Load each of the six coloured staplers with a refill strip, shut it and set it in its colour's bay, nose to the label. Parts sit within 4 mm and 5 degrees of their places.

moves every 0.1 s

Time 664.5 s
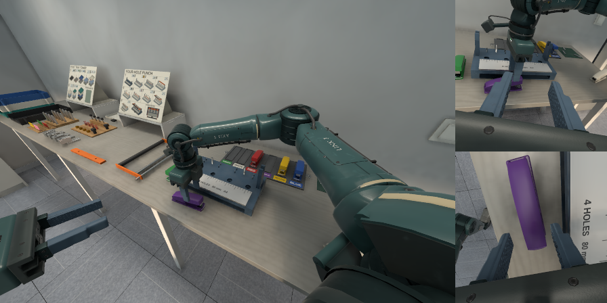C534 R473605341500600499538500593050e547540339 L441567298570518569570500429048e378563190

R500511502
R500522503501500501500
R499527503
R499523502
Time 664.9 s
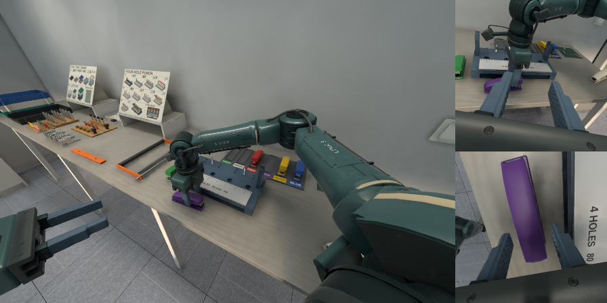C534 R473613342500600500537500593050e547543339 L441567298570518569570500429048e378563190

R500514500
hold
R500500500
hold
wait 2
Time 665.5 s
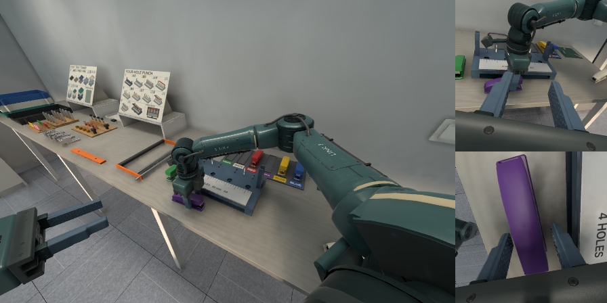C534 R473616342500600500537500593050e546545339 L441567298570517569570500429048e378563190

R500500500500500500468
hold
hold
hold
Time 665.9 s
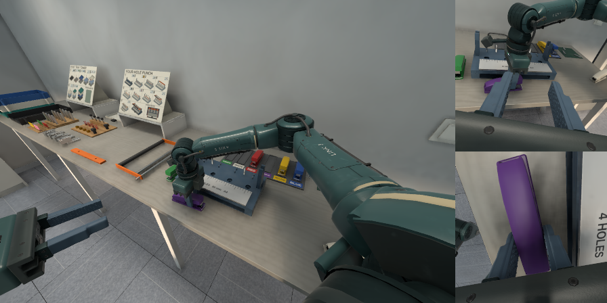C534 R473616342500600500537500593031e546545339 L441567298570517569570500429048e378563190

hold
hold
R500498500
R500485500
R500470500500501500500
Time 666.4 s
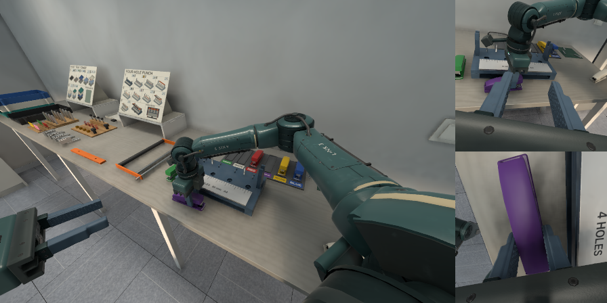C534 R473614342500600500537500593030e547544339 L441567298570518569570500429048e378563190

R500458499500507500500
R501453497500515500500e503476499
R502457495500527500500e503474498
R502464493500537500500
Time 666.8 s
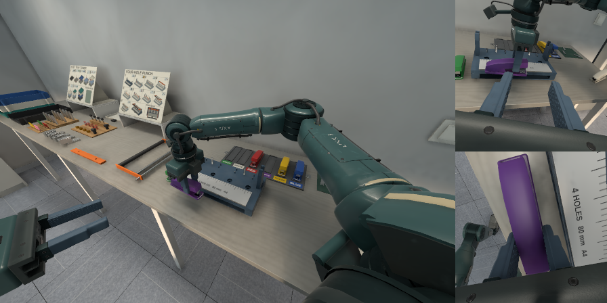C534 R473597341500600501557500582030e548535339 L441568298570517569570500429048e378564190

R502473493499542500500
R502477493499544500500 L501500501
R503480492500544500500 L509502509
R502480492500544499500 L519504518
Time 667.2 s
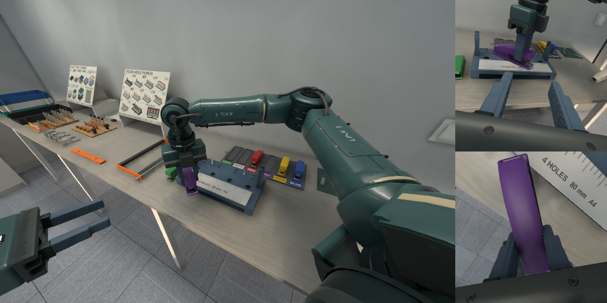C534 R474586338500600500595500532030e549529338 L443568300570518569570500429048e378564192

R502479493500544500500 L526505526
R502479493500544500500e502483496 L530505529
R503479492500544500500e503481495 L532506530
R502480492500543500500 L531506530501500500500
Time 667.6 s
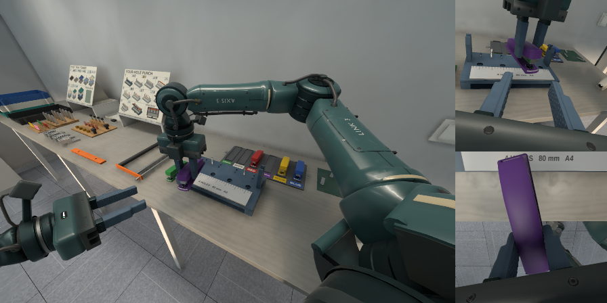C534 R475577335500600500595500468030e550522336 L455570312570517569570500429048e377567210

R502483494500539500500 L527506527
R502485495500533500500 L522504522e505495534
R501491497500519500500 L512502512e503495519
R500496498 L504501504500500501500
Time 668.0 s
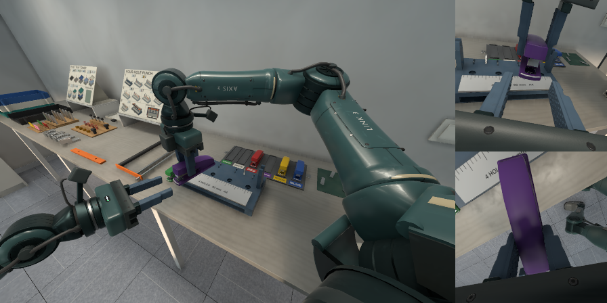C534 R476572333500600500571500429030e551518335 L464572321570517569570500429048e379566224

hold
R500499500500500500500
hold
hold
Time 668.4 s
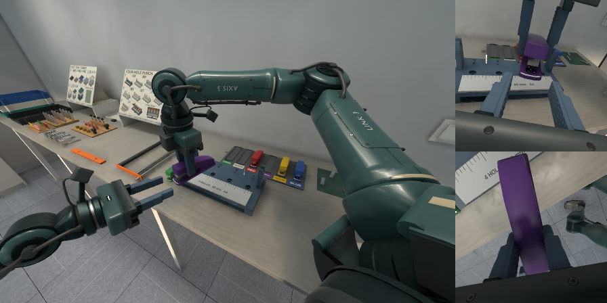C534 R476571332500600500570500429030e551518335 L464572321570517569570501429048e379566224

hold
L507500508499500500500
L514501516498499501500
L519503520
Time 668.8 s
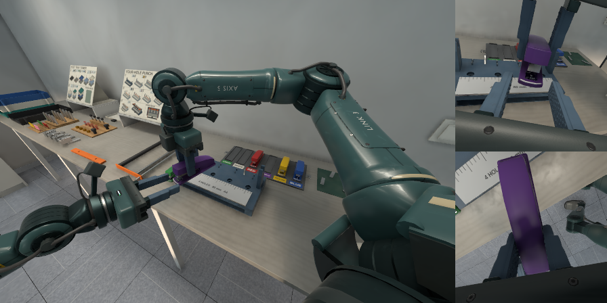C534 R476571332500600500570500429030e551518335 L468572325570519569570500429048e381567229

R500500500 L519504519
L519505518
L516504516500500500500
L510503510
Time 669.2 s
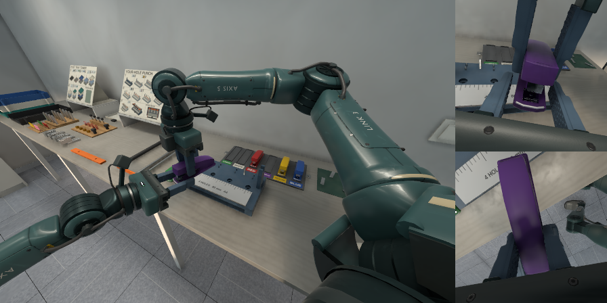C534 R476572332500600500570500429030e551518335 L476574332570519569570500429048e387572238

hold
hold
hold
R500499500500500499506 L500500500500500500472
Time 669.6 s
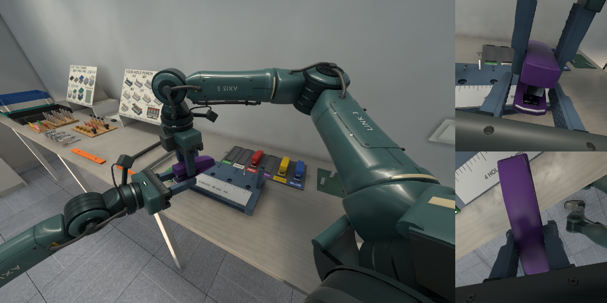C534 R476571332500600500570500429030e551518335 L476574333570519569570500429048e388573239

hold
hold
hold
hold
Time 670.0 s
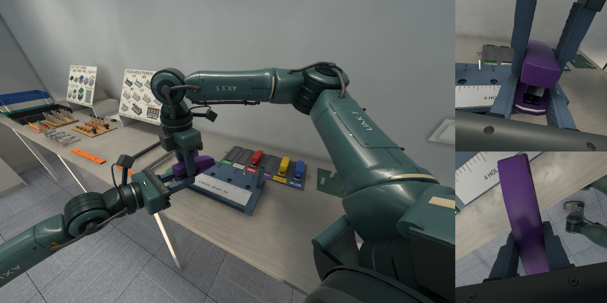C534 R476571332501600500570499429030e550518335 L476574333570519569570500429034e388573239

R501496501
R502491502
R504485504
R507481506
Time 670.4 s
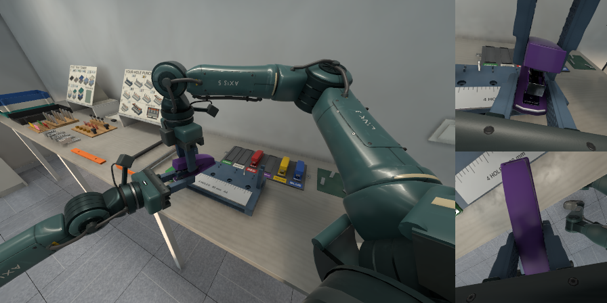C534 R477567333500600500570500429030e551517335 L476574333570518569570500429034e388573239

R510479509
R513479512
R515480515
R518482518
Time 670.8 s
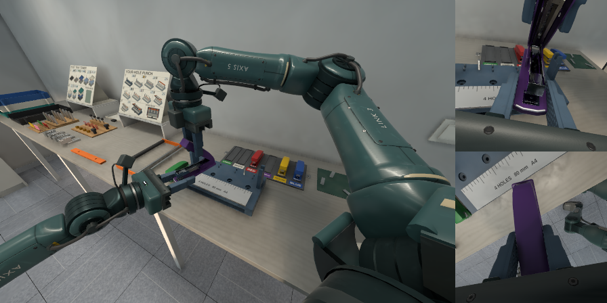C534 R482559339500600499570500429031e556515334 L476574333570519569570500429034e388573240

R520486520
R522491521
R523496522
R523500523e517502498
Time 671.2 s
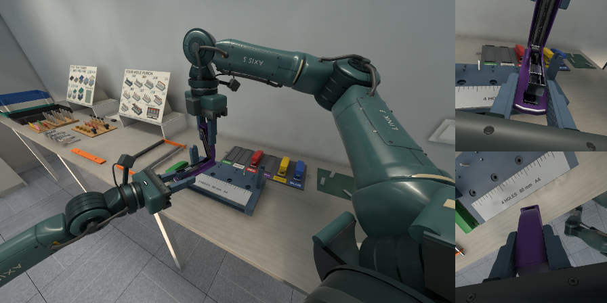C534 R490556347499600499570500429030e562516333 L476574333570519569570500429034e388573240

R523505523e516503498
R522509522501501499500
R520514520497501503500
R518518518493500507500
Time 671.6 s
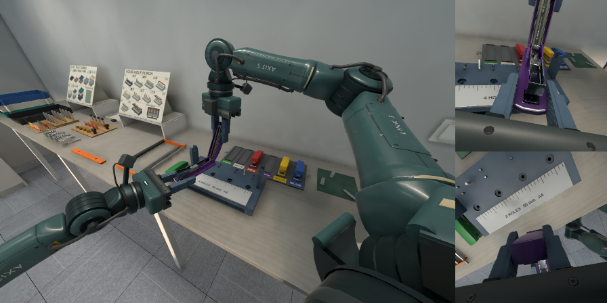C534 R499560355495600494570499429030e570519333 L476575333570520569570500429034e388573240

R515520515486500514500
R512521512480500520500
R510521509479500521500
R507520507481500520500
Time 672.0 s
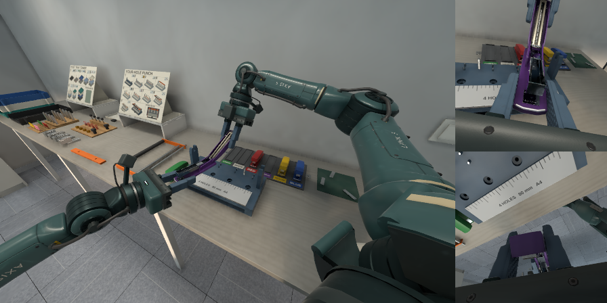C534 R503568359468589468570500429031e579531333 L476575333570520569570500429034e388573240

R504517504483500517500
R503516503484500515500
R501514502487500513500
R501512501489500511500
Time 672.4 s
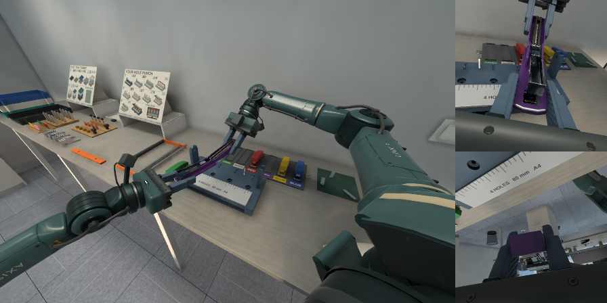C534 R503575359450570450570500429030e582540333 L476575333569520569571500429034e388573240

R501507501494500506500
Re501499499
hold
hold
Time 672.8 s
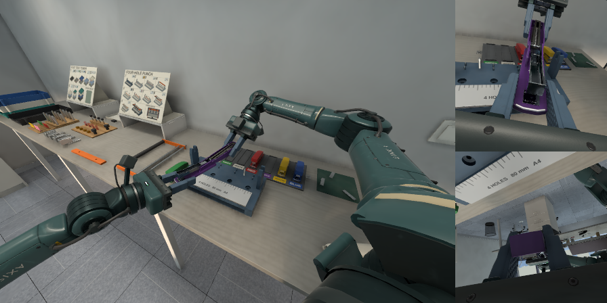C534 R503576359447567448570500429030e583542333 L476576333569520569571500429034e388573240

hold
hold
R502501501500501499510
hold
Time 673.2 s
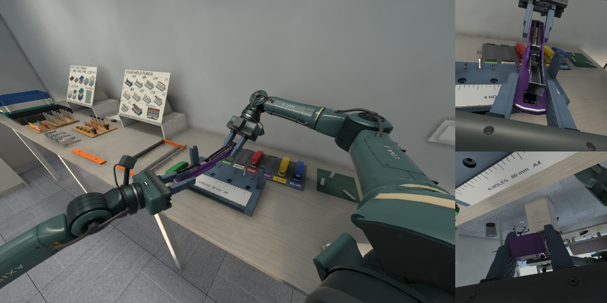C534 R503576360447567448570500428039e583542332 L476575333570520569571500429034e388573240

hold
R499501500
R500499501500499500500
R508490508
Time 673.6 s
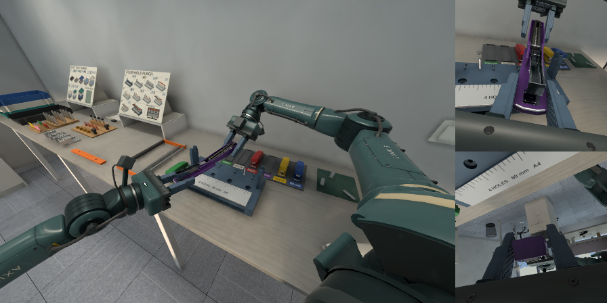C534 R504576360447567448570500429040e583542332 L476575333570520569570500429034e388573239

R516478515
R519468518
R520464516
R531476511503500497500
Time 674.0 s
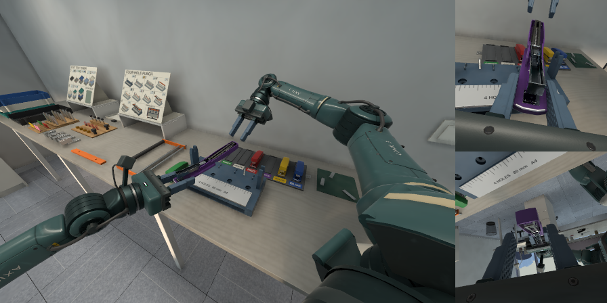C534 R512563367447567448570500429040e581538333 L476575333570520569570500429034e388573239

R543494507506499494500
R550511505508499493500
R549521506508499493500
R549526506508499493500
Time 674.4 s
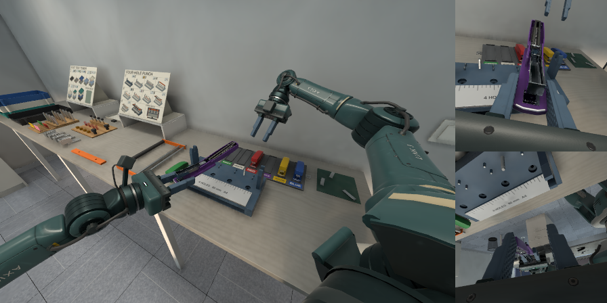C534 R533568370455578456571501430040e590538329 L476575333570520569570500429034e388573239

R549526506508499493500
R550525505508500492500
R549524505508500492500
R549525506508499493500
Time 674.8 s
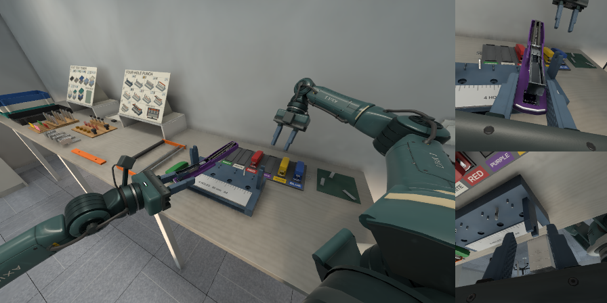C534 R554578372464587465572501430040e599540322 L476575333570520569570500429034e388573239

R549525506508499493500
R549525506508499492500
R549524506508499492500
R549524506508499493500
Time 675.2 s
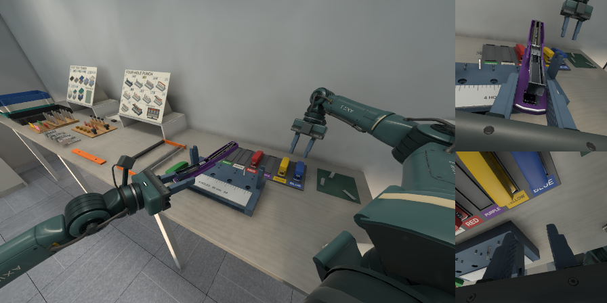C534 R575589375475593475573502432040e606542316 L476575333570520569570500429034e388573239

R550525506508499493500
R549525506508499492500
R548525506508500492500
R548525507508500493500
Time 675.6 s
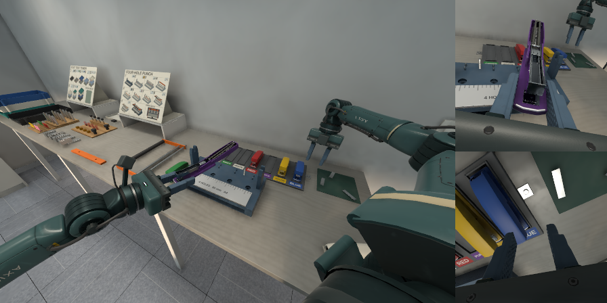C534 R596600377485598485574501433040e611544311 L476575333570520569570500429034e388573239

R548526506508499493500
R548527506508499492500
R547527506507499492500
R542525506507499493500
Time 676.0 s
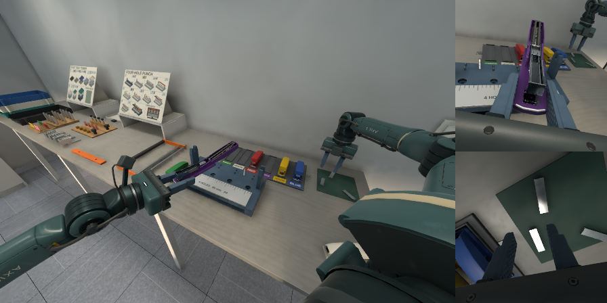C534 R617611379496600495576500435040e614545308 L476575333570520569570500429034e388573239

R535522505506500494500
R521513503504500496500
R507504501
hold
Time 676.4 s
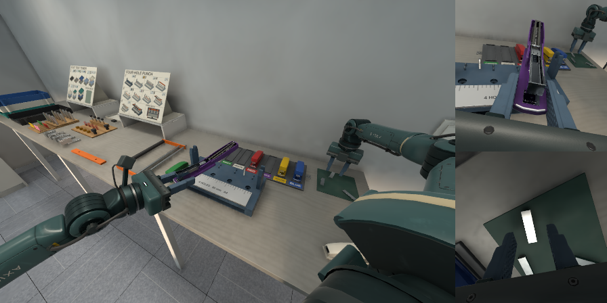C534 R624616380501600500576500435040e614546307 L476575333570520569570500429034e388573239

hold
hold
R500500500500500500483
hold
hold
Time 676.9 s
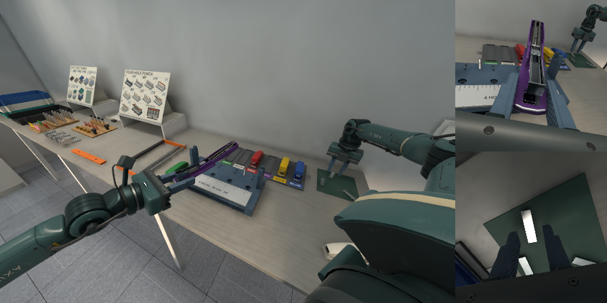C534 R624616380501600500576500435026e614546307 L476575333570520569570500429034e388573239

hold
hold
hold
R500502501500501500500
R500508502501502500500
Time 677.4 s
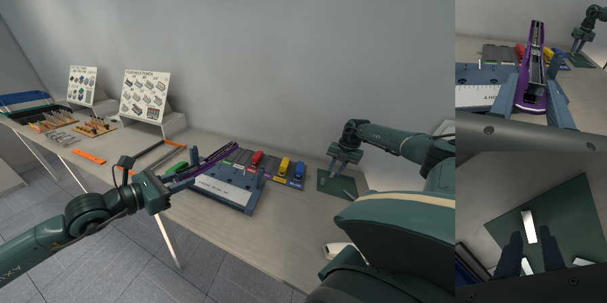C534 R624616381501600500575500434023e614546307 L476575333570520569570500429034e388573239

R500511503501503499500
R500511502501502499500
R500507501
R500504500
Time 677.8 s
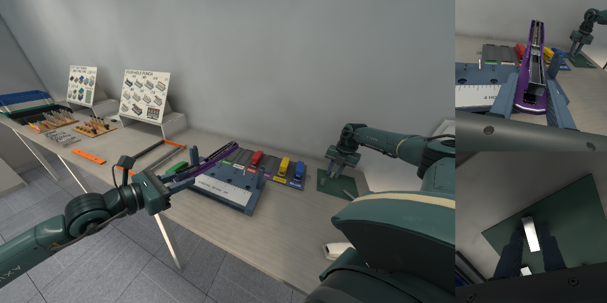C534 R624620381502600502574500432023e613546308 L476575333570520569570500429034e388573239

hold
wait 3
R500499500500500500484
hold
hold
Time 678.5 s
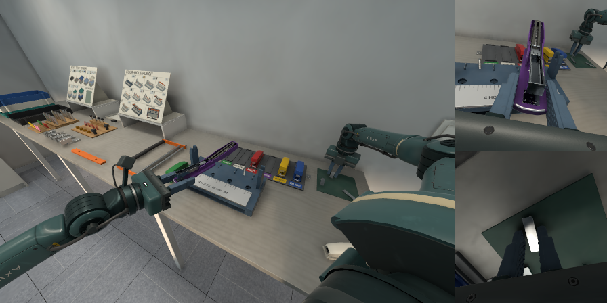C534 R624620381502600502574500433013e613546308 L476575333570520569570500429034e388573239

hold
hold
R500500500500500500495
R495494498
R486482495
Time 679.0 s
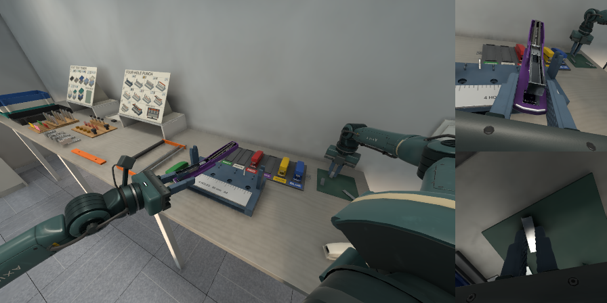C534 R623619381502600502574500432012e613546308 L476575333570520569570500429034e388573239

R473473491499500499500
R461473486498501499500
R455475484497501499500
R453476484497500499500 L500499500
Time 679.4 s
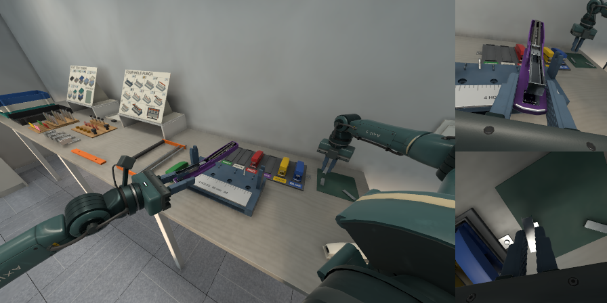C534 R608609376503600500573498432012e617544302 L476575333570520569570500429034e388573239

R452476484497500499500
R451476484497500499500
R452477484497500499500
R452477484496501499500
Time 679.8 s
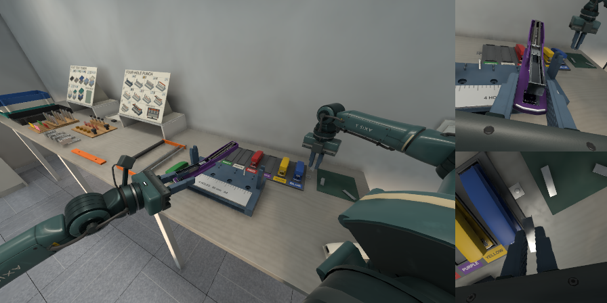C534 R588598370505600497573494432012e617544303 L476575333570520569570500429034e388573239

R452477484496501499500
R452477484497500499500
R452477484497500499500
R452477484
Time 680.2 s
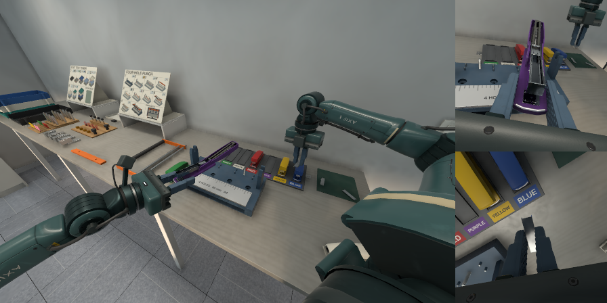C534 R567589363507599492572490432012e612544310 L476575333570520569570500429034e388573239

R451477484497500499500e480494523 Le500500500
R452477484497500499500
R453476484497501499500
R453477484497501499500
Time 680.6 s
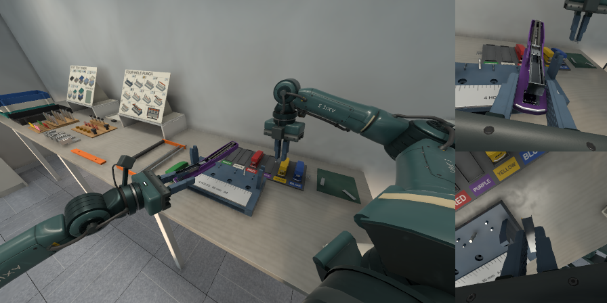C534 R547578356508599488571486431012e602541320 L476575333570520569570500429034e388573239

R452477484498500499500e469487523
R451477484498500499500e468478520
R451477484497500499500e466471517
R452477484497500499500e462466514
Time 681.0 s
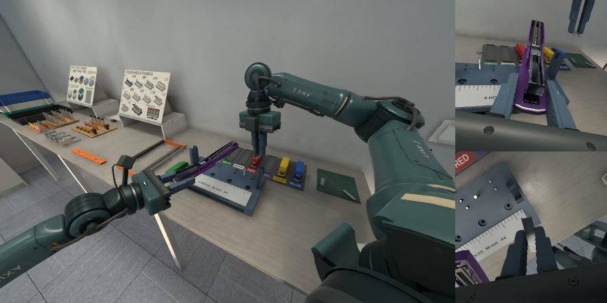C534 R526568349510598485571482432012e588532329 L476575333570520569570500429034e388573239

R451478484497500499500e463464509
R450481483e459466507
R449488483498501500500e457470504
R448496483497501499500e454479504
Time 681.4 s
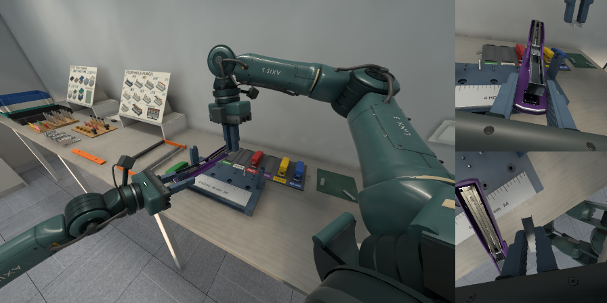C534 R505561342512598482570479432012e570518332 L476575333570520569570500429034e388573239

R447501483497500499500e452490505
R447504483497500499500e450495504
R453509485
R464516488499501500500
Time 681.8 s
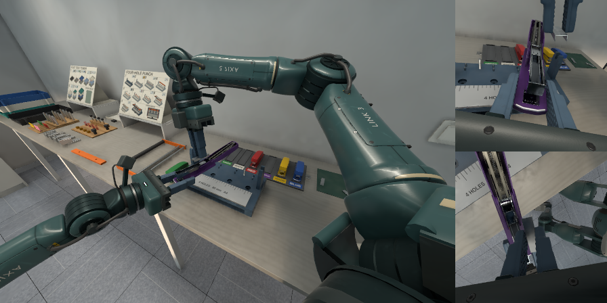C534 R483562335514597478569475432012e549515334 L476575333570520569570500429034e388573239

R478516492
R491509497
hold
hold
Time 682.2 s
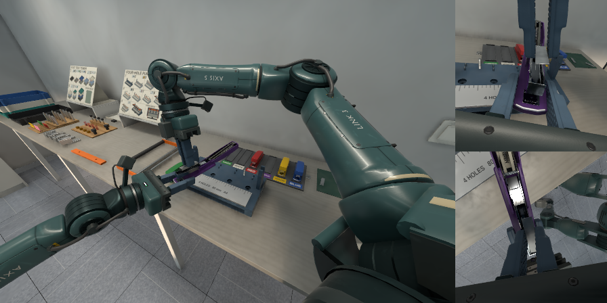C534 R477567333513597477569475432012e544517334 L476575333570520569570500429034e388573239

hold
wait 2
R501501502499499500500
R501503503498499500500
R501505502
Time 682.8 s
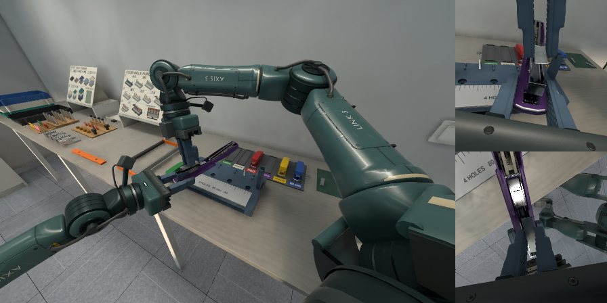C534 R477567334513596476569474433012e544518335 L476575333570520569570500429034e388573239

R500505501
R500504500
R500503500
R499502501
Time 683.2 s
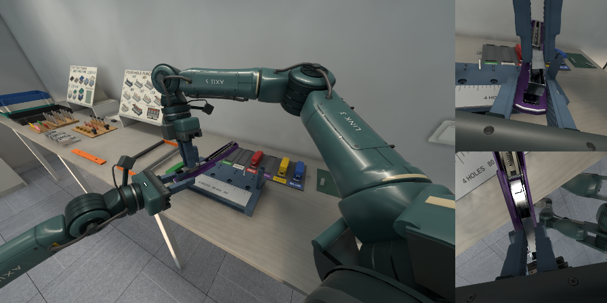C534 R477569334513596476569474433012e544518335 L476575333570520569570500429034e388573239

R497501502501500501500
R497501502505501505500
R499501501510502510500
R500501500513502513500
